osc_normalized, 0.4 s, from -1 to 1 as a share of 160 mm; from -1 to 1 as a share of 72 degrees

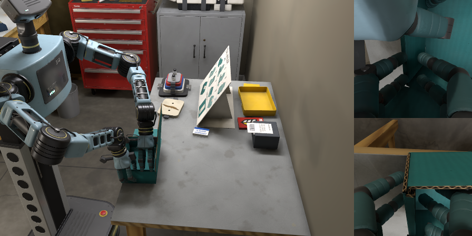R 432 -115 830, 23 2 -97, -15 99 -1, 16, tips 18 -17 128, 19 15 128, -19 16 128, -19 -17 128. L 497 -89 875, 12 -47 -87, -12 87 -48, 13, tips 18 14 131, 19 -15 131, -19 -15 131, -19 14 131. Base. Camera 824 -1050 1826, -17 80 -58, 98 20 -1

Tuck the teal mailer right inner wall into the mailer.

[-0.002, 0.002, 0.001, 0.000, 0.000, 0.000, 0.43, 0.000, -0.028, 0.012, 0.000, 0.022, 0.011, 0.000, 0.027, 0.010, 0.000, -0.020, 0.010, -0.007, 0.009, -0.055, 0.000, 0.000, 0.000, 1.00, 0.000, 0.000, 0.000, 0.000, 0.008, -0.004, 0.000, 0.007, 0.000, 0.000, 0.000, 0.000, 0.000, 0.000, 0.000]
